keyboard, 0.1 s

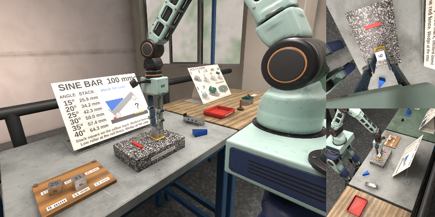R -40 260 686, -1 100 0, -68 -1 73, 31. Base. Camera 375, -1 28 96, 100 5 0

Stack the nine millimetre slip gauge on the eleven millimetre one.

> z17
